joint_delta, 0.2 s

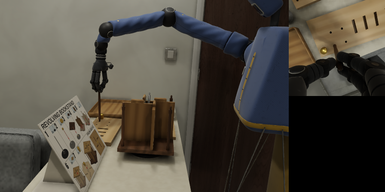R joints 113 16 -124 70 -68 31 74, 960 -110 229, 1 6 -100, 34 94 6, 1, tips 0 -13 176, 15 9 177, -15 12 178. Torso joints 655. Base. Camera 460 1403 581, 14 -96 -24, -99 -16 4

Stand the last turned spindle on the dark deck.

R522501509524488510477499t500507497i500496499m500493498 B500500500
